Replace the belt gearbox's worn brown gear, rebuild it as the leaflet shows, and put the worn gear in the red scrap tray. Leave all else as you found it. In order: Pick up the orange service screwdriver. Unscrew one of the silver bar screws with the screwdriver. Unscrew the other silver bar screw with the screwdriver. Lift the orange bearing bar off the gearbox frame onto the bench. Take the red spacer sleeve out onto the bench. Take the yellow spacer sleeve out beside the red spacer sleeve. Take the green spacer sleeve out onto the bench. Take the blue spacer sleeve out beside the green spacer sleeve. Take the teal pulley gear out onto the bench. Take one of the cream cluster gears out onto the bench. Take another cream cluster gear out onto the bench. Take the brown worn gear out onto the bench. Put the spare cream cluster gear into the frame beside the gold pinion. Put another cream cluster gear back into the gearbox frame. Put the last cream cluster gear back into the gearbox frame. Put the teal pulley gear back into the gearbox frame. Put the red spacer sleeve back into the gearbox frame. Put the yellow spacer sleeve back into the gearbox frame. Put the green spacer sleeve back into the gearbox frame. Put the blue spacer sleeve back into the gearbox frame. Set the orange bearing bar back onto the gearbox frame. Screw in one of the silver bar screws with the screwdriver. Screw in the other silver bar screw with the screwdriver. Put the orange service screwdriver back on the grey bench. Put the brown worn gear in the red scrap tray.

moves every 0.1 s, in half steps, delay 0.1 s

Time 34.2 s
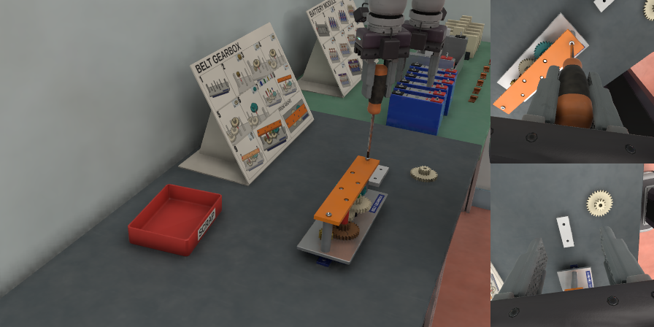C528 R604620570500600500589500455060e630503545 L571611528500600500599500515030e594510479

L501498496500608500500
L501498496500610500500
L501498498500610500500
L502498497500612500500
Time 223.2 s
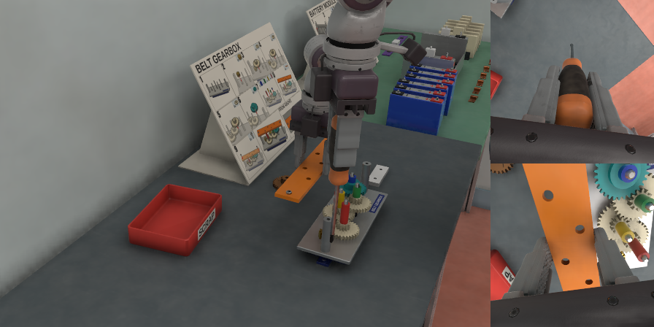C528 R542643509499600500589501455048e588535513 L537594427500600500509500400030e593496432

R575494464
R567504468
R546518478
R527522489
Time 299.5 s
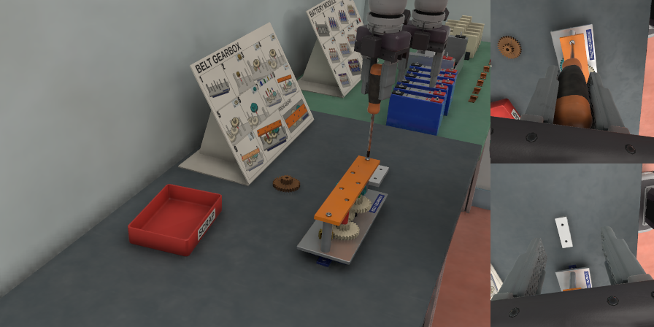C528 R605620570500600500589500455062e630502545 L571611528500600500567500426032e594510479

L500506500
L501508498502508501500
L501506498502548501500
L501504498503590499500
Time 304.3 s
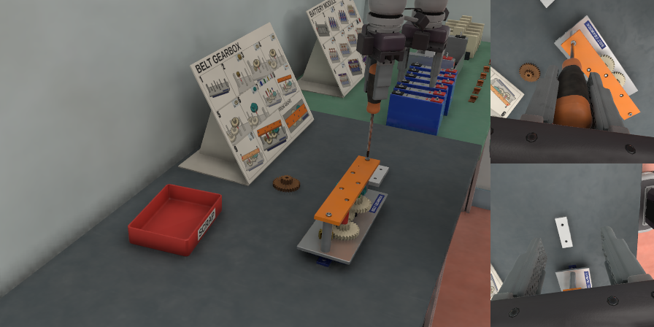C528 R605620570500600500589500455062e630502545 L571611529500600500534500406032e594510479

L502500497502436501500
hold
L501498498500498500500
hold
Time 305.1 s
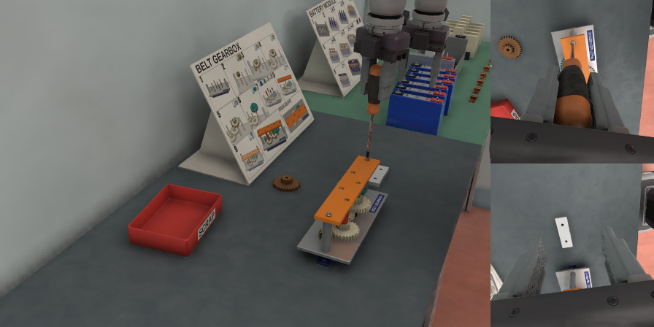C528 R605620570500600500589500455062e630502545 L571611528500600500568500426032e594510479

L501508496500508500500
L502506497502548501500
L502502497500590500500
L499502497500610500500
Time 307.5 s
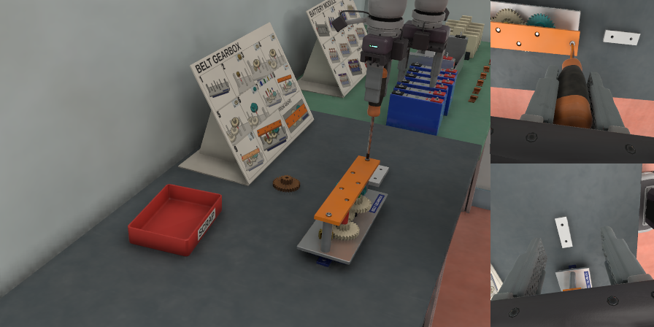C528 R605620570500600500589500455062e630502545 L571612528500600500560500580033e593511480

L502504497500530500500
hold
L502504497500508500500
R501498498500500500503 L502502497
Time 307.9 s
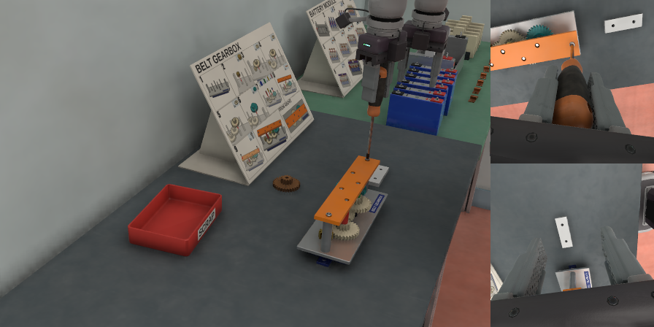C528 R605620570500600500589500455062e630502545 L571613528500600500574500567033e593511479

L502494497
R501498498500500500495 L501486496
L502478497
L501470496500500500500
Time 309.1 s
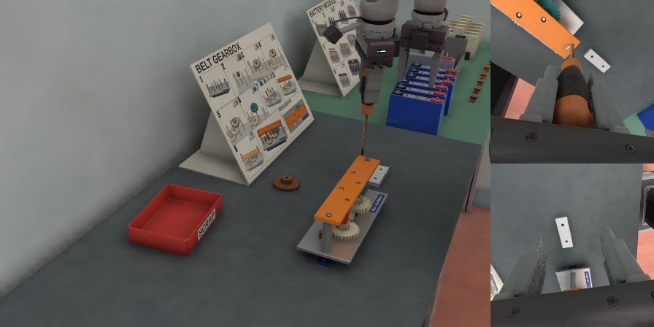C528 R605620570500600500589500455060e630502545 L567611525504599513484488598033e591507473

R501498496 L489502488512418482500
L488502489513418477500
L487502491514420473500
R499498494 L490502490515420471500
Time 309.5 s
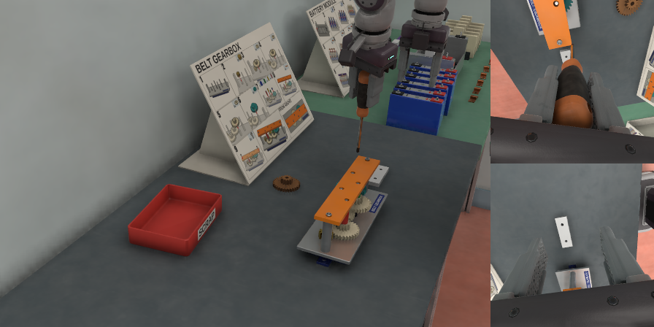C528 R605620570500600500589500455060e630502545 L564612523507596526426487566033e589506469

R480492477495498504500 L490502490513422470500
R459484458490494508500 L491502489514424466500
R440478442483492510500 L490500490514426461500
R429476430478492514500 L490500490514428459500
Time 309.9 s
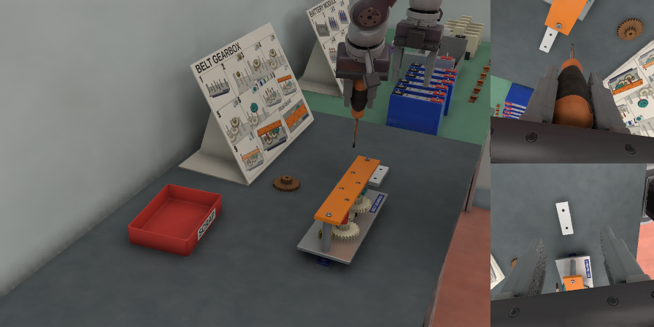C528 R598618564496600495591501458060e629502543 L561612522510590542401506512033e586507465

R422474426473490518500 L490500490514428454500
R425474425469490520500 L490500490514430451500
R425472425467490524500 L490500493515434450500
R425472425463492526500 L490500493514436447500
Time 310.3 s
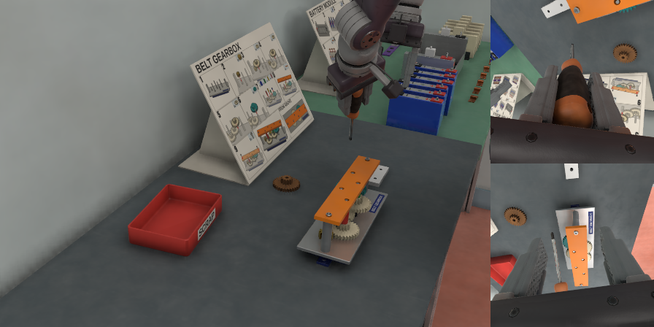C528 R581613548485596475593505463060e626502540 L558613520514581558418542462033e582510461

R425474425462492527500 L490498490515438442500
R429482430464492529500 L490498490514444447500e468516490
R442500436471496521500 L493498496510466468500e478508497
R455518445480498515500 L498498499
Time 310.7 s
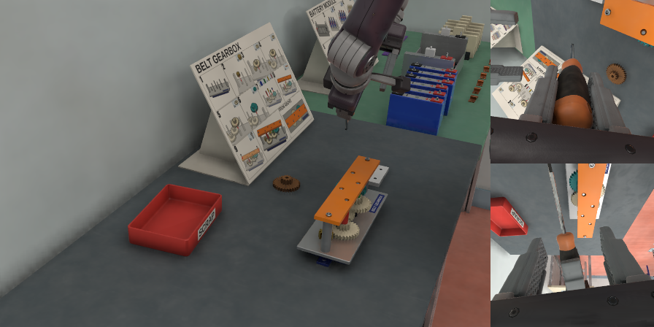C528 R565609533471582450593513466060e620506540 L556613518515568572464572440033e576513458

R470528455489498509500
R479532464 L504498498500500500500
R482532469498500503500
R486530474
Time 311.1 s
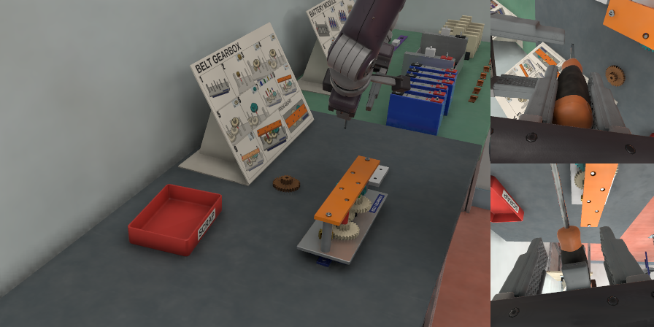C528 R558616523468577444593515467060e613513540 L556613518515567573467573440033e575513458

R494518484
R501506496
hold
R503498499
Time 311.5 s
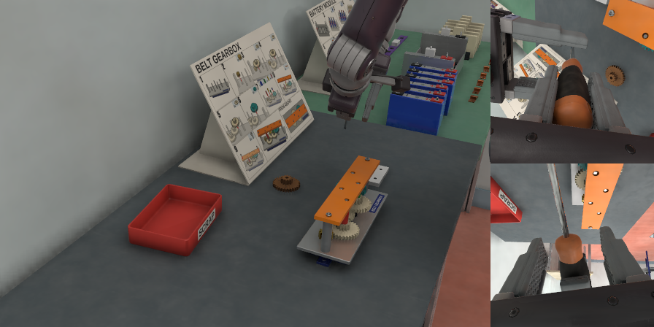C528 R557619521467576444593515467060e610516539 L556613518515567573467573440033e575513458

hold
hold
L502498501
hold
hold
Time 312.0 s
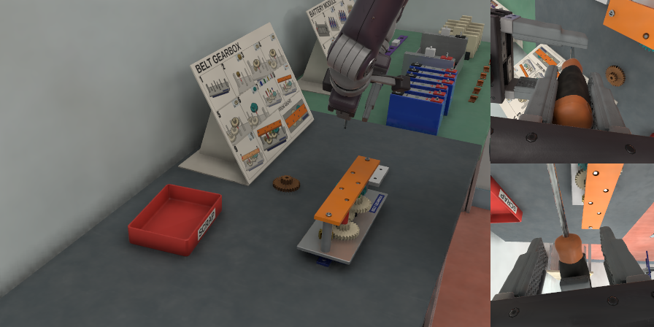C528 R557619521467576444593515467060e610516539 L556613519515567573466573440033e575513458

hold
R501498498500500500460
R501498498500500500460 L503498499
R501498498500500500460
R504500498500500500490
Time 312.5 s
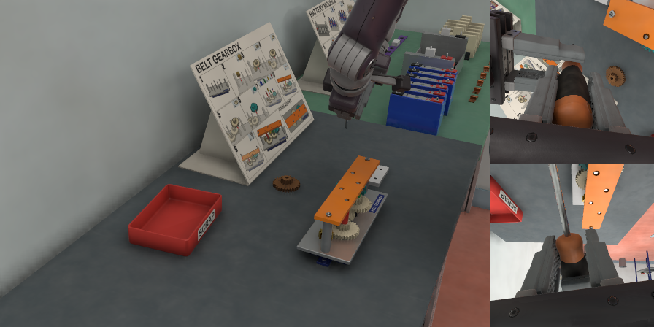C528 R557619521467576444593515466027e610516539 L556613518516567573466573440033e575513459

R504500498500500500490
R504498498500500500490
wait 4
L500498500500498500527
hold
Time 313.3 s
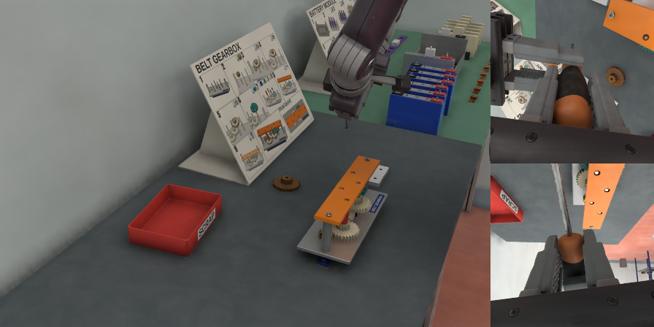C528 R557619521467576444593515466027e610516539 L556613518516567573466573440033e575514459

hold
hold
R507508512 L501488488
R511528537499504497500 L497472469
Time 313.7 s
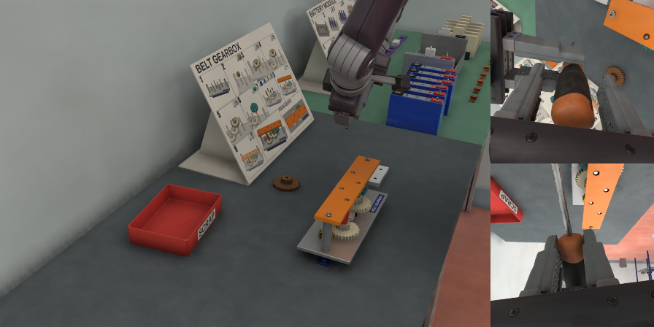C528 R557619521467576444593515466027e610516539 L556613519515567573467573440060e575513459

R519534561501520484500 L491468446492498502500
R527524581505544465500 L487482423476498503500
R535514591507560454500 L482500408462496503500
R537508595506568451500 L482516401452494503500
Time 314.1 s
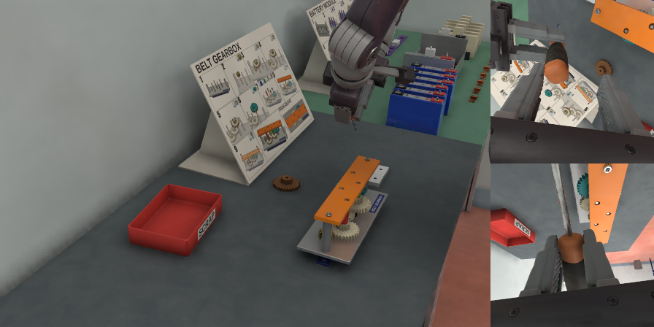C528 R561626533469581450587503451027e609519545 L553608507513573567467567434060e578507452

R537506595506572451500 L481524400448492506500
R535506594509574455500 L478526401449492507500
R537506595509576458500 L478526398452492506500
R537504598511580462500 L479524396457492507500
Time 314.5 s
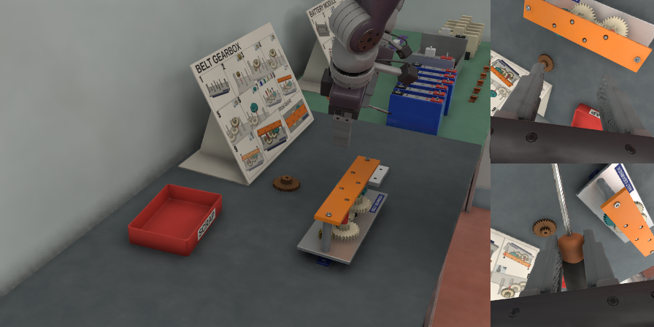C528 R569628554479592468546481413027e612516551 L549612485508592538469539413060e580502448

R539502596511582466500 L481522400462492506500
R537502595512584472500 L481522400468490505500
R537502595512584475500 L484520407471492504500
R537502595512584479500 L486516421476494503500
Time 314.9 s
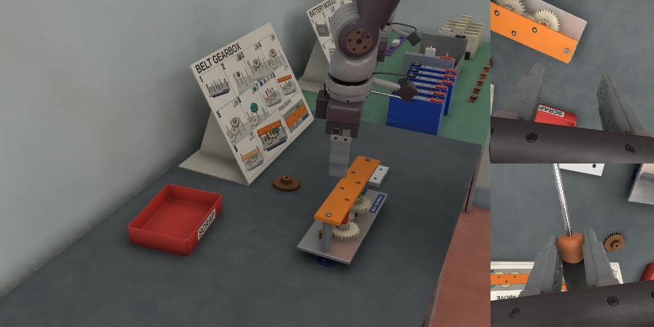C528 R577629576489598484482483403027e613516557 L544618463502599512474513404060e577501445

R535504594511586483500 L490510447483494503500
R535508591511588488500 L498504474
R530520576508586491500
R523542555506586495500
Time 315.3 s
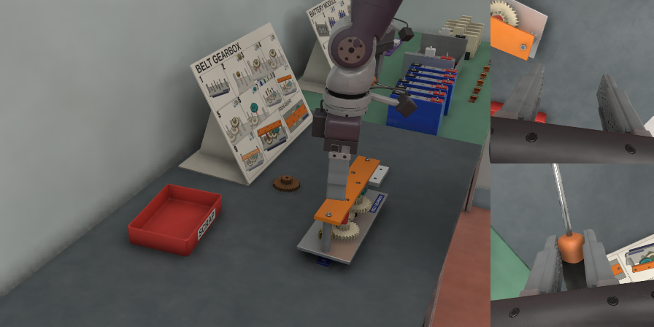C528 R584631596497600496425495434027e616520565 L542620452500600501478501402060e575502443

R515564535505588496500
R507580519502588497500 L499500497
R503586507501584498500
R502586501502574501500
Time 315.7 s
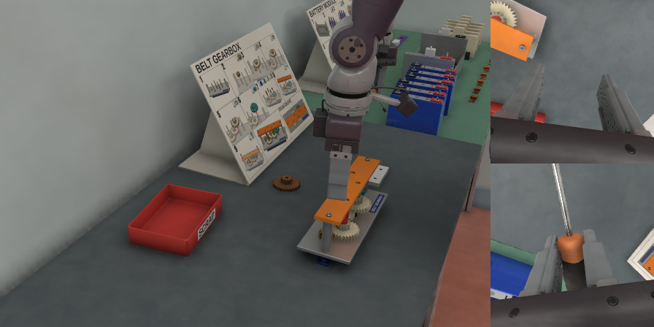C528 R588644605501600499400500494027e614531573 L542620452500600500478500402060e575502443

R501582498502560504500
R501574498503546502500
R501564498502532501500
R499554497502518501500
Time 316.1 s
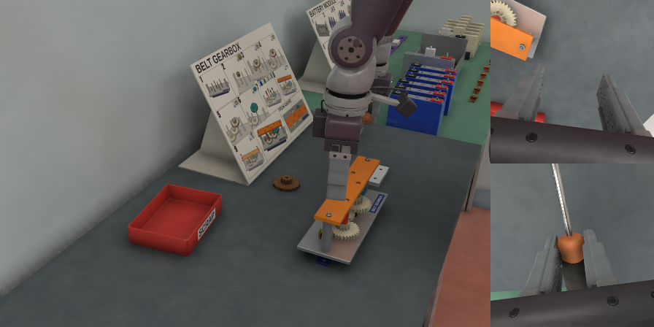C528 R588663606500600500408500540027e610546577 L542620452500600500478500402060e575502443

R499538497502508501500
hold
R501500498
hold
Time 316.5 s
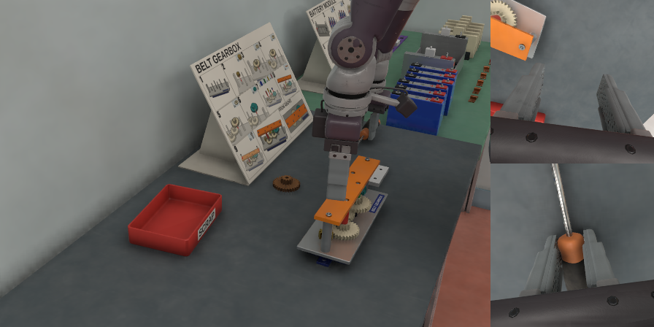C528 R587672606500600500412500548027e609554578 L542620452500600500478500402060e575502443

hold
hold
hold
R498496499
hold
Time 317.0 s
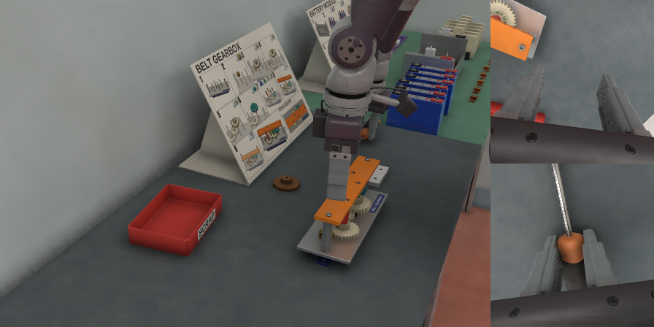C528 R587672606500600500412500548027e609554578 L542620452500600500478500402060e575502443

hold
hold
R501500498
R501504498
R501506498
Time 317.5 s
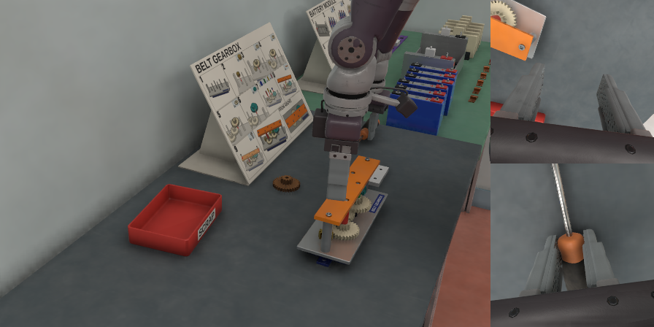C528 R587672606500600500412500548027e609554578 L542620452500600500478500402060e575502443

R501508498
R501508498
R501498498
hold
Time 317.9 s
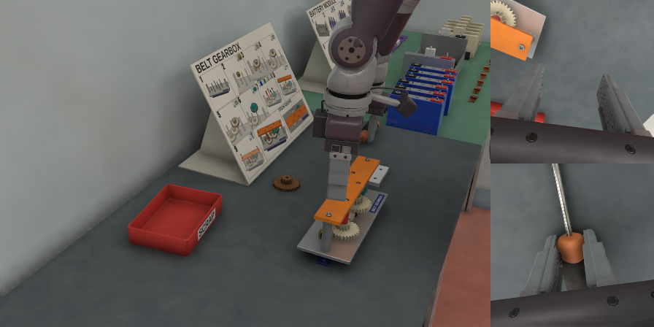C528 R587673606500600500412500548027e609555578 L542620451500600500478500402060e575502443

hold
hold
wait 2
R503498499500500500540 L501498498500500500482
R503498499500500500540
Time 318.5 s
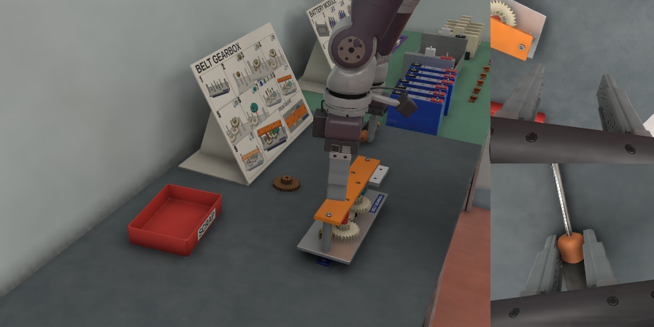C528 R587673606500600500412500548027e609555578 L542620452500600500478500402060e575502443

R501498498500500500526
hold
L503500499
R502474497 L498506525502512501500
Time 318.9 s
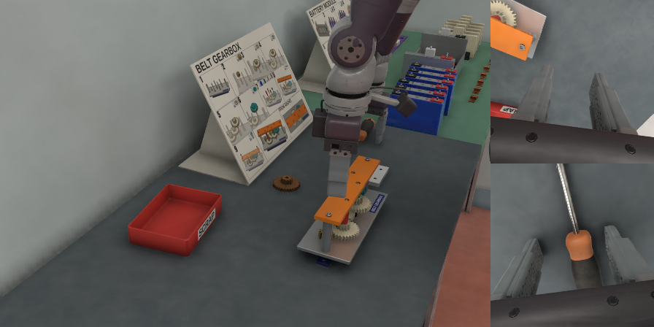C528 R587674606500600500412500548070e609555578 L542620452500600500478500402042e575502443

R502442497 L491516559505530503500
R508418488 L489522584507542504500
R517408475 L489524594507548504500
R525406459 L487524598507550504500
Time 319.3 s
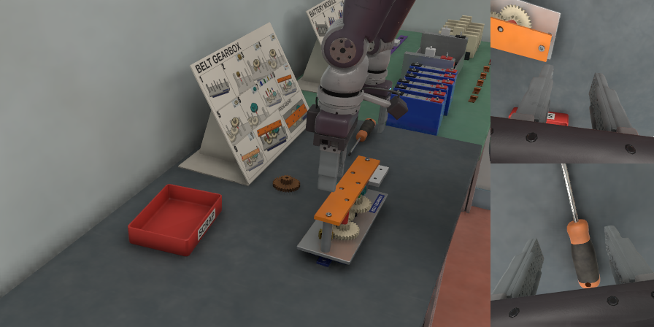C528 R588663605500600501412500548070e610545576 L540624463499600502459502409042e572505450

R533412445 L486524599508548506500
R537416438 L488524600508550506500
R538418437 L488526600509550504500
R537420435 L488524600509550504500
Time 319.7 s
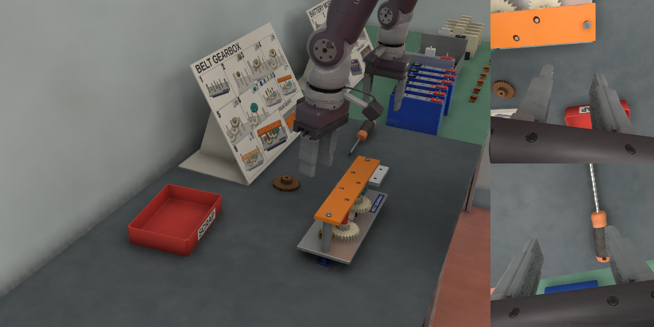C528 R594643594499600501412499548070e616524568 L537629486497600507428503430042e569512462

R535420437 L488524600508550506500
R536422440 L488524600508550506500
R533430445 L486524602509550504500
R523454462 L486526602511550505500
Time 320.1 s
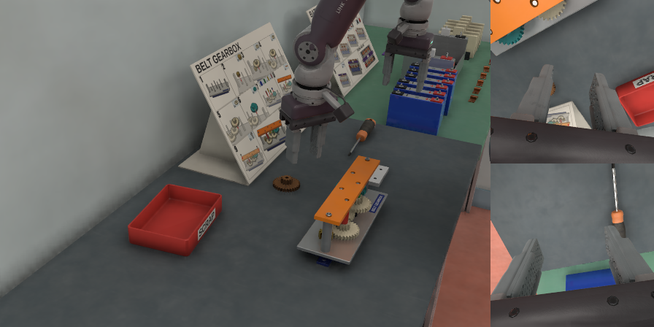C528 R602626581499600501412499548070e625507554 L534635508498599512408503462042e566522474

R511482483 L488526600510548507500
L488538593508546506500
L490554583508540503500
L494564559506528502500
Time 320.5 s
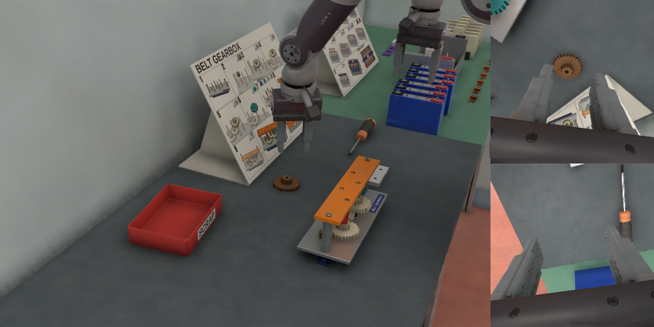C528 R605620577500600501412500548070e629503549 L531643530501598518400501498042e564536485

L496566527505514503500
L500548507505506503500
L503516499503502502500
L502500497
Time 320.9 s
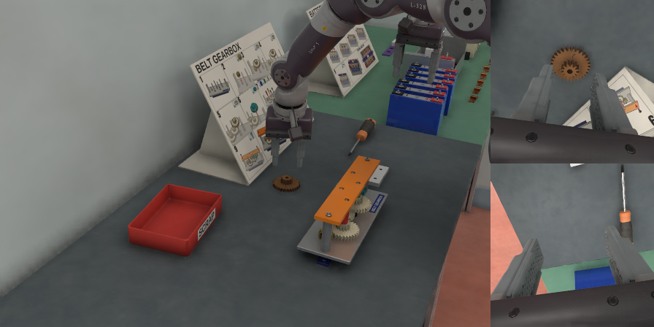C528 R605620577500600500412500548070e629503549 L530656538503598520401500512042e562550490

hold
hold
hold
R499498497
L499498497
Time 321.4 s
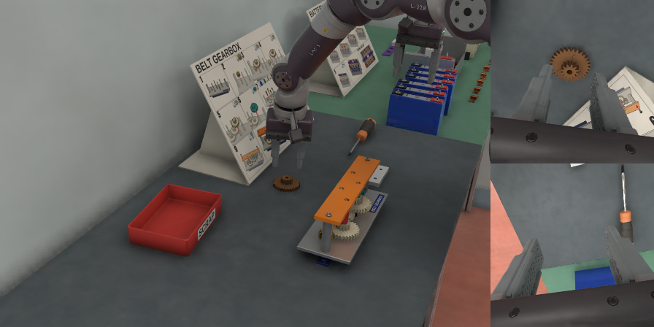C528 R605620577500600500412500548070e629503550 L530656538502598520401500512042e562551490

hold
hold
L502516511507490500497
L505534525513480499500
L506544531514476500500
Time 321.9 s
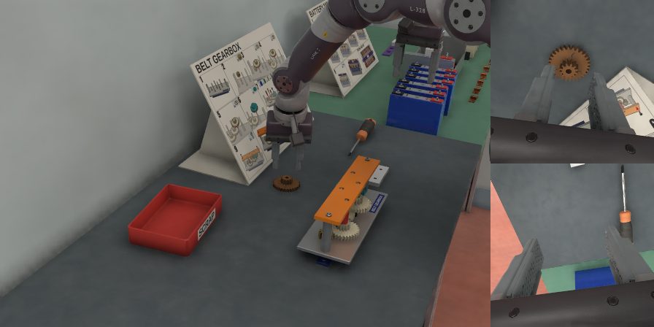C528 R605620577500600500412500548070e629503549 L530659540501597524400500507039e562552490

L505546532514478500500
L503544521
L502536508
L502518501502498501500
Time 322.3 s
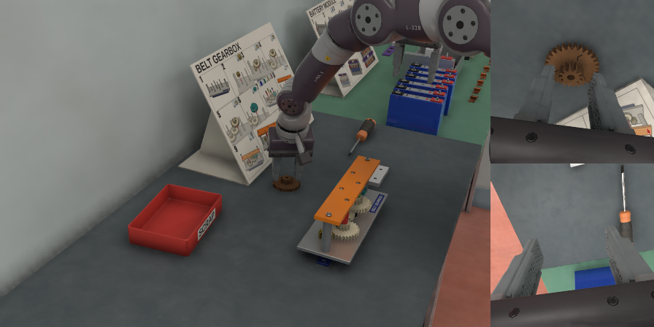C528 R605620577500600500412500548070e629503549 L530669546499595530400500495039e562562492

hold
L501498498
hold
L501498498500500500461
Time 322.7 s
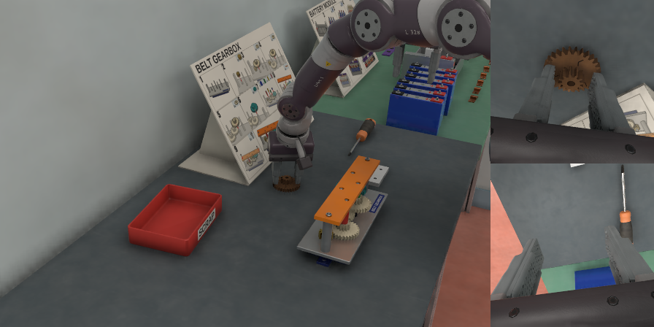C528 R605620577500600500412500548070e629503549 L531671546498595531400500494039e563564493

hold
hold
hold
L501494498
L501468498
